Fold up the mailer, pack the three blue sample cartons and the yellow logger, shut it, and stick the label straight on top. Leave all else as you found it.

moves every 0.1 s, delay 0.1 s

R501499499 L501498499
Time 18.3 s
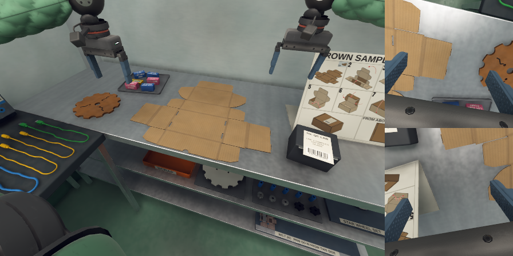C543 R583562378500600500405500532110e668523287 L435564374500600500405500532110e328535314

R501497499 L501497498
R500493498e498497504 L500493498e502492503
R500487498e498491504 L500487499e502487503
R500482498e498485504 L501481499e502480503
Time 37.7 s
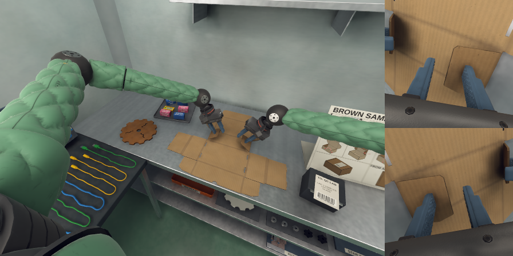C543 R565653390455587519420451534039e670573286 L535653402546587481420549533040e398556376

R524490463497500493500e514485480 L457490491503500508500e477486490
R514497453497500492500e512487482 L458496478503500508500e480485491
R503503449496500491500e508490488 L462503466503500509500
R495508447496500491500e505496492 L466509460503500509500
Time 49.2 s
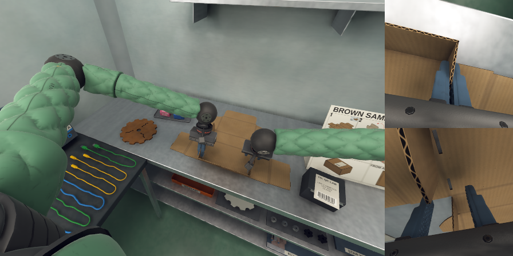C543 R570654363516591539408499538045e669561291 L510653364491597477408501538002e395559375

L502500506482500508500
R500502499 L503501506482500508500e526511508
R500509499 L503502506482500508500
R500515499 L503502505484500507500
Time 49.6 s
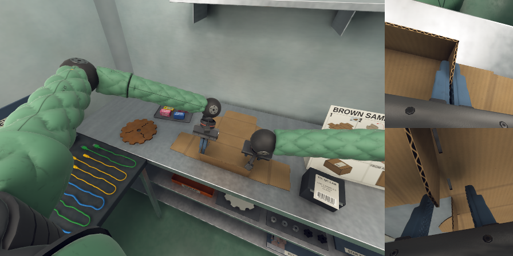C543 R570656363516591539408499538045e669562290 L511654367481586453408500538002e402563378

R500518499 L501502503487500506500
R500514499e496509504 L500501501493500503500
R499510498 L500500500497500501500
R499505499
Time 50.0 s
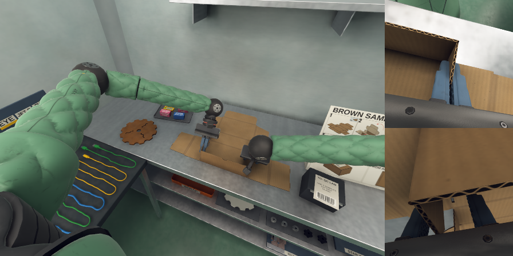C543 R570663363516591539408499538045e668566291 L512655368475576440407500538002e409567379

hold
L500500499500500500526
hold
hold
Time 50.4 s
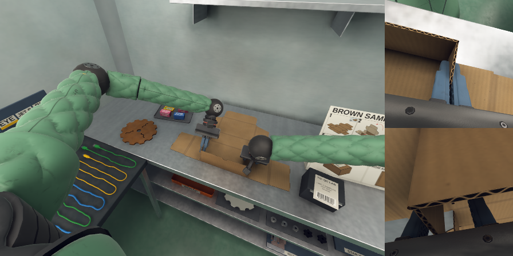C543 R570663363515591538408499538045e668567291 L512655369475576440408500538002e409567380

hold
hold
hold
L500495501
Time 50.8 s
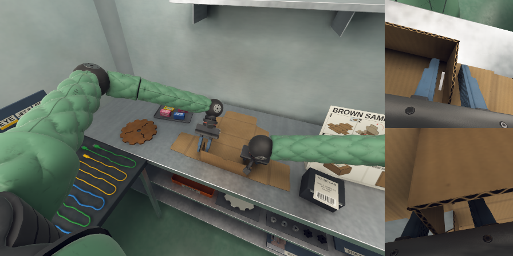C543 R570663363515591538408499538045e668567291 L512655369475576440407500538028e409568380

L502490506499500501500
L506483515497500501500
L511478524495500502500e523495506
L515479535494500503500e531497507
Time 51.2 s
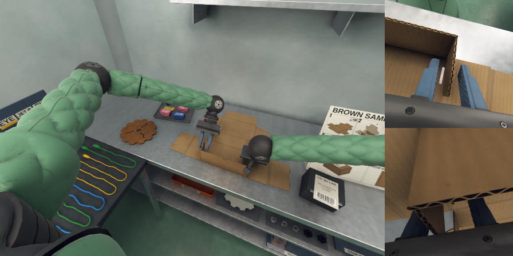C543 R570663363515591538408499538045e668567291 L513651373475574437407500538028e411567380

L519487543494500503500e542505508
L520496548493500503500e548512507
L522500551493500502500e554513506
L520504547495500502500
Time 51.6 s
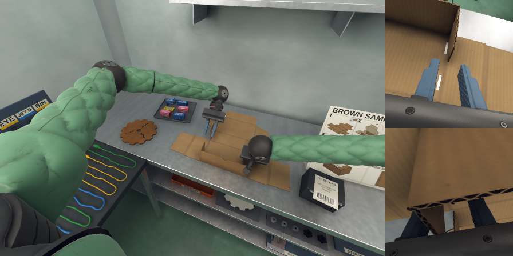C543 R570663363515591538408499538045e668567291 L521647391472566430407500538028e424566383

L517508540496500502500
L511515528
L506523516499501501500
R499502498501500499500 L502523508
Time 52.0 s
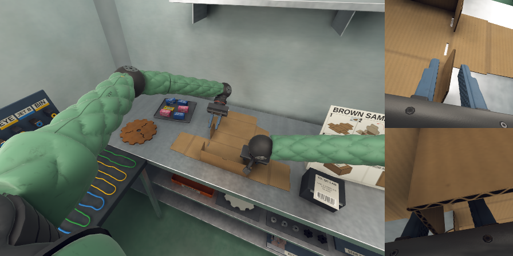C543 R570663363515591538408499538045e667566291 L527652406471561427407500537028e440571383

L501518503e521514497
L500510502
L500504500
hold
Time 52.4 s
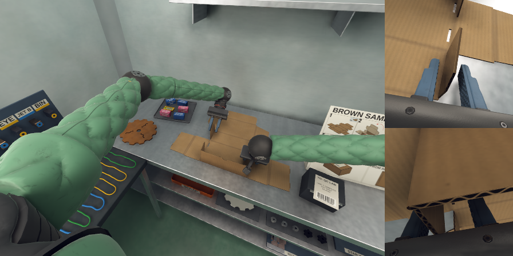C543 R570663363515591538408500538045e667566291 L528659408470561427408500538028e446576383

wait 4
L498498499
hold
hold
hold
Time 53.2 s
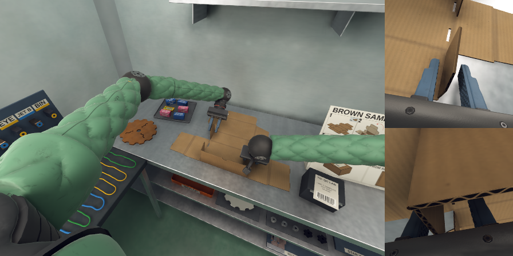C543 R570663363515591538408500538045e667566291 L528659408470561427408500538028e446576383

L501499498500501500484
L503498498501501499472
L503498498
hold
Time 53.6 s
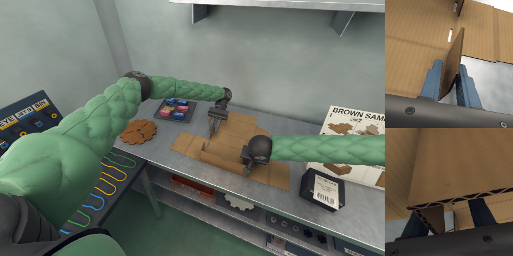C543 R570663363515591538408500538045e667566291 L529659408470562428408500539009e446576383

L499499499
hold
L499498498503500499500
L498496497508500497500
L497494496513500494500
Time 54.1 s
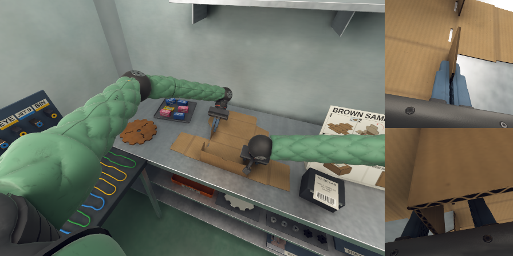C543 R570663363515591538408500538045e667566291 L529658407470564430408500540002e445576383

L497493495516500493500
L497492494518500492500e476483501
L497492493518500492500e475482500
L496493493518500492500e475483499
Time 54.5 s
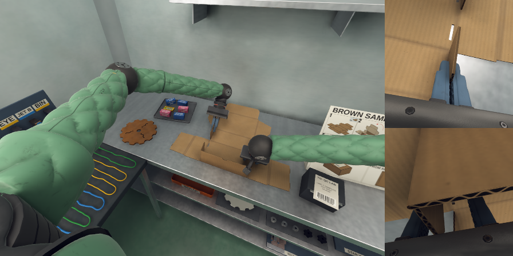C543 R570663363515591538408500538045e667566291 L528656405477581446408500539002e434568384

L497494493518500492500
L497494492519500491500
L497495492519500491500
L496495492519500491500
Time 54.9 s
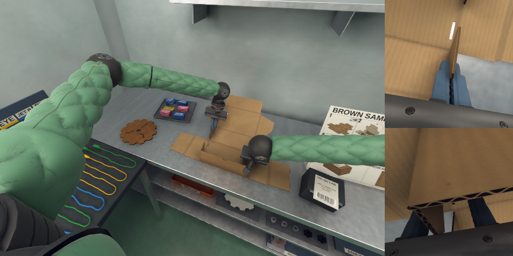C543 R570663363515591538408500538045e667566291 L527654403487594469408500539002e422561383

L496496492518500492500
L496497492518500492500
L496498491518500492500e480495495
L496498491518500492500e484496496
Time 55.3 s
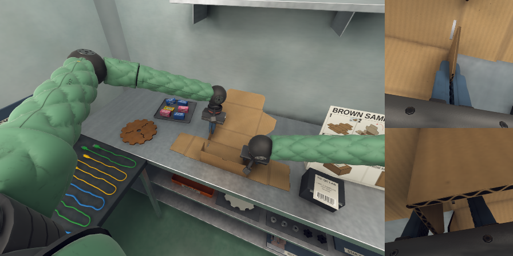C543 R570663363515591538408500538045e668566292 L525653400498600494408500539002e410557380

L497498491518500492500e484498496
L497499491518501492500e484503496
L496500491518501492500e487505496
L496502491518500492500
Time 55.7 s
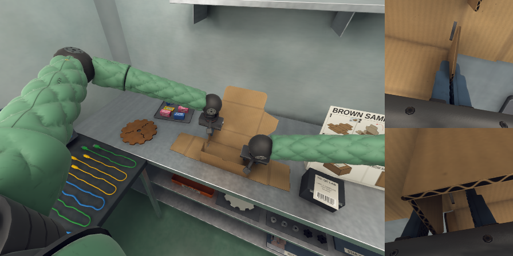C543 R570663363515592537408500538045e668566292 L524653397509598520408500540002e402554378

L496502491518500492500
L497503492518500492500
L497503492517500492500
L498503493515500494500
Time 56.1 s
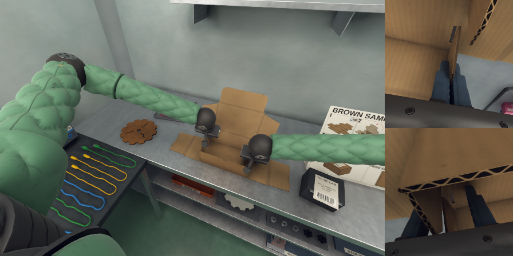C543 R571663363515592537408500538045e668566292 L523654394519588544408500539002e396558376

L498502495511500495500e497513498
hold
R500503499
L500500500500500500500
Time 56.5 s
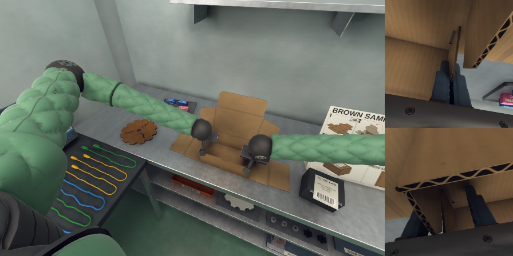C543 R571663363515592537408500538045e668566292 L522654392524580555408500540002e393563375

hold
hold
R500503498502500499484 L500500499501500499500
R499503498502500499460 L500501499502500499500
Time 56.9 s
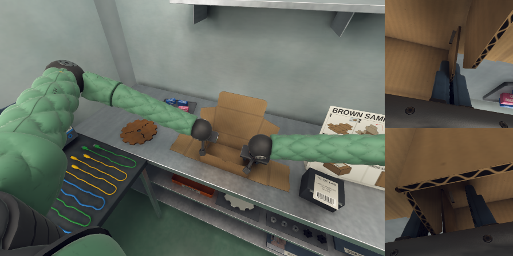C543 R571663363515591537408500538045e668566292 L522654392524580555408500540002e393563375

R499503498502500499460
hold
hold
L500500500500499500526
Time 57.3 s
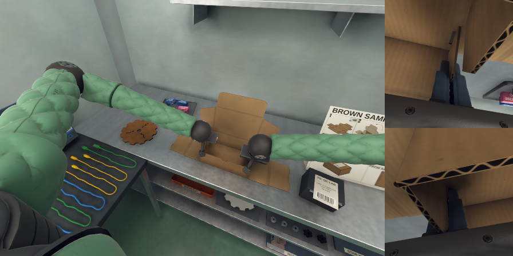C543 R571663364516592537408500539002e668566292 L522655392525579557408500540002e392564374

hold
L500500500500500500500
hold
R500504498502500500500 L500497498
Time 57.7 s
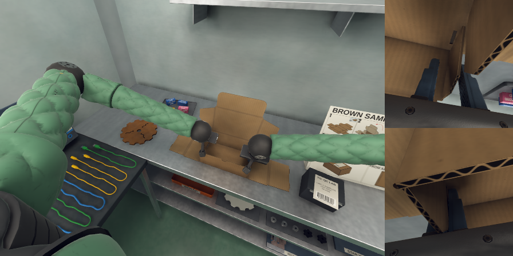C543 R570663363516591538408500538002e668566292 L522655392524579557408500539028e393564374

L499492496498500501500
L498485493495500502500
L496473489490500504500e500476501
Re499506501 L492466486486500505496e496469499
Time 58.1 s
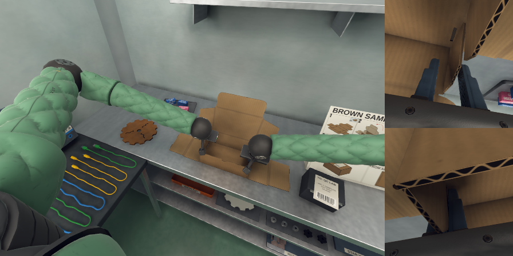C543 R571663363516591538408500539002e668566292 L521651390523582553408501539028e392562374

L484469491484502504500
L476478499484503501490
L468487508483504497500
L464494513484504494495e457496476
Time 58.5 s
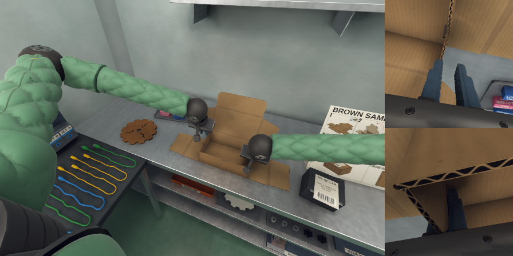C543 R570662363515591538408500539002e668566292 L514640388521592533409506542018e384551371

L461500516486505492500
L460503517489505490496
L458507519491504488500
L458508520493504487492
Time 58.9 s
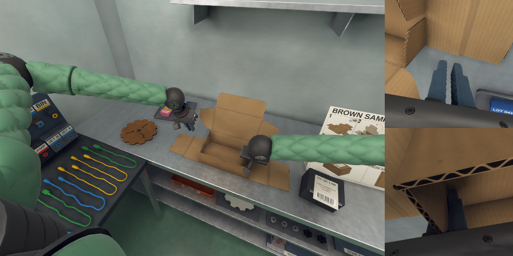C543 R571663363515591538408500538002e668566292 L498641395535593513414525545008e365552358

L457510520494504487500
L460509520495504487500e474513475
L469507515496503490500e483509483
L480504510497502493500
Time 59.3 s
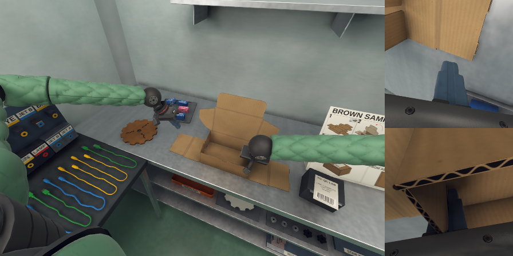C543 R571663363515591538408500538002e669567292 L481646403552585503423545546000e349558345

L492501504
L497499501
hold
hold
hold
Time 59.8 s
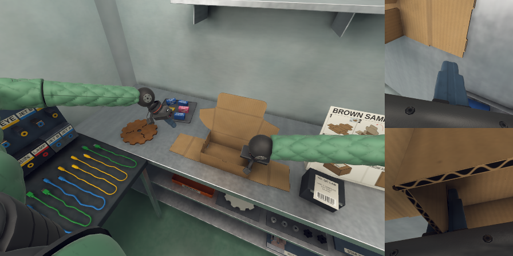C543 R571663363515591538408500538002e669566292 L477646405555583501426549546000e345559341

hold
L502498498
L503498498
hold
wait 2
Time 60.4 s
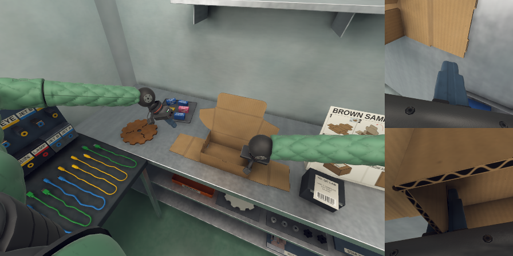C543 R571663363515591538408500538002e669566292 L478646405555583501426549546000e346559341

R501504499503500501500 L494510497
R501504499503500502500 L488521496500499500500
R501504499504500504500 L490528496
R501503499504500506500 L497527498
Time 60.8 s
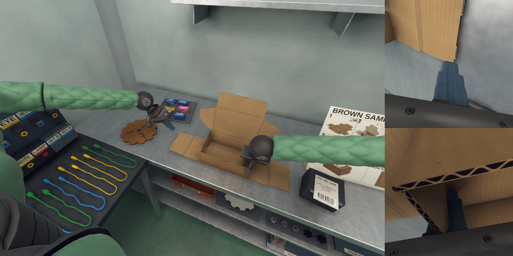C543 R571663363513591539408497538002e669567291 L475652404555583501425549545000e345561340

R502503499505500506500 L502521497e511506511
R502503499504500504500 L506512496
R501504499503500502500 L513503494
L519499491500500499500
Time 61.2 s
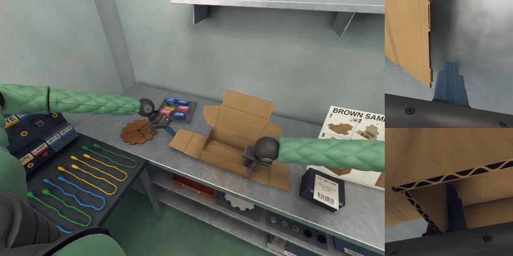C543 R571663363507591541408489538002e672568286 L476660404555583501425549545000e346563342

R500504499501500498500 L519494491499501496500
R500504499500500495500 L516489492498501495500
R498504500499500494500 L518477491498502495500
R498504501500500495500 L523467489498502496513
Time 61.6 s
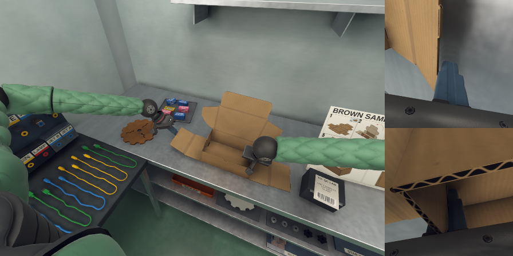C543 R572663363512591539408495539002e671568288 L482657401559581500428553545000e348563343

R499504500500500496500 L524465489e508491509
R500504500e493502509 L526469489499501498524
L529475489500500499500
L530481487500500501517
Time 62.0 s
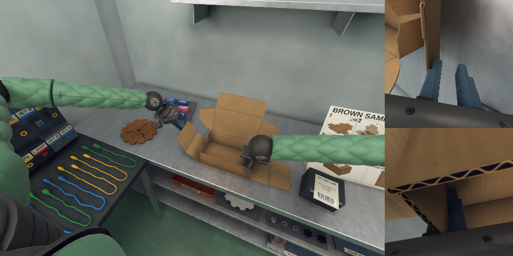C543 R571663363516591538408500539002e669567292 L492644398562578497431556545024e350560346

L532486486502499504500
L530489488503498506514
L529493488503498507500
L527496488503498508515e532489525
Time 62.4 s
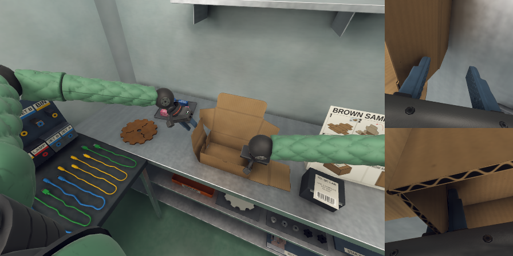C543 R571663363516591538408500539002e668566292 L504639393557582501427551545052e357557353

L524499488504498510500e533488525
L522499490505497511511e536487525
L520501491505497511500
L517501492505497510510
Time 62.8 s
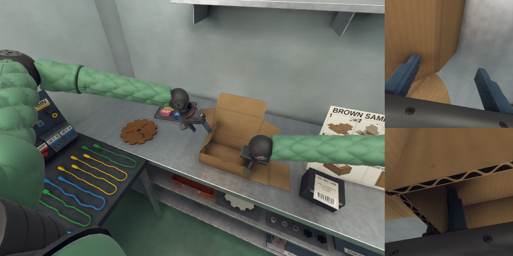C543 R571663363515591538408499538002e668566292 L513639389545589507419538545077e369552362

L515502492504497510500
L513504492504497510500
R500504500501500499500 L510508491504497511500
L508514491505497512493
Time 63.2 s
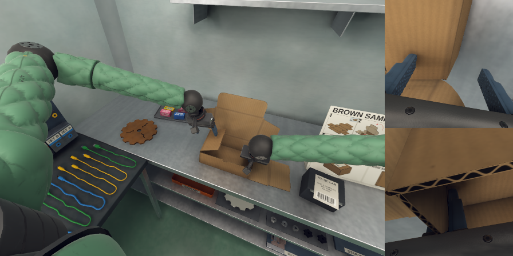C543 R571663363515591538408499539002e668566292 L519641386532594515413523543087e381548369

L507518493505497511500
L506521495504497510478e534504515
L505521497503498509500e532505513
L504518498503498507480e530503511
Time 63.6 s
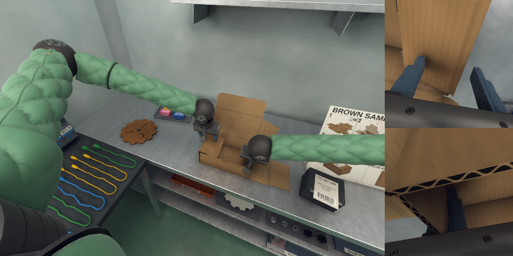C543 R570662363516591538408500539002e668566292 L521648384517596521409507540064e393548375

L501517499502499505500e522505508
L498515501501499503496e512508504
L497518500
L498518500500500501492
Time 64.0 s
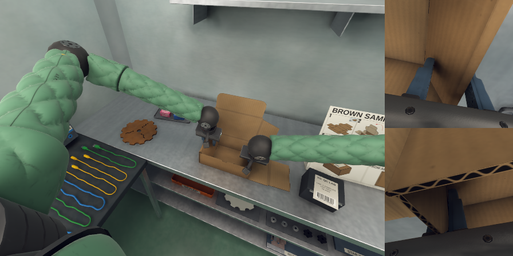C543 R570662363516591538408500539002e667565292 L522655384511597524408501538041e401548378

L498515501
L497513501500500501487
L496508504
L495507506500500500490
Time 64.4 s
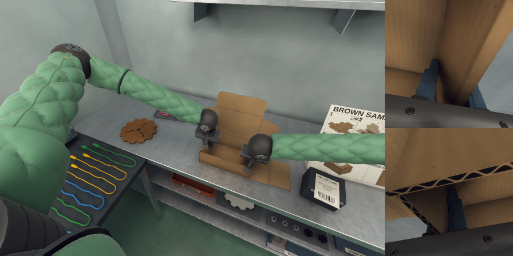C543 R570661363516591538408500539002e668566292 L521659385510597524408501538027e402552378

L494507507501500501490
L494508506501500502490
L495508505501500503490
L496508504502500503490
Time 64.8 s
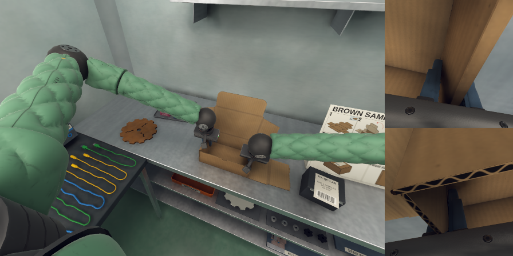C543 R570661364516591538408500539002e668566293 L520659386512597523408503538019e399553378

L497510503502500502491
L498512502
L499513501e510506504
L499514500500500501497
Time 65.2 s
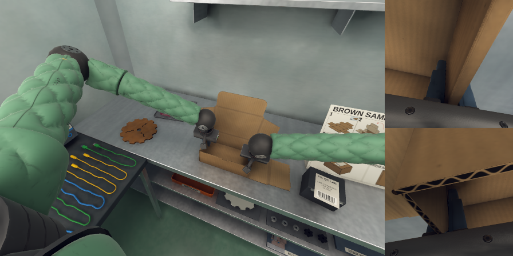C543 R571661364516591538408500539002e668566293 L519661387511596524408501539010e400553378

L500513500
L500516499
L500517500
L500517500500500500504
